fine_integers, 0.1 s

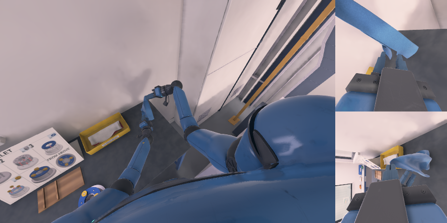R 675 -118 281, 36 79 -49, 31 -60 -74, 2. L 634 -62 106, 93 -16 -32, -36 -44 -83, 32. Base. Camera 98 -28 906, 54 -22 -81, -38 -92 0
67528,-11750,28062,-21355,-1440,-5986,184,63421,-6205,10591,-18069,12731,-14298,3221,0,0,0

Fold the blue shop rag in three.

67511,-11747,28078,-21348,-1453,-6001,168,64223,-6426,10253,-18065,12734,-14292,3221,4,8,3
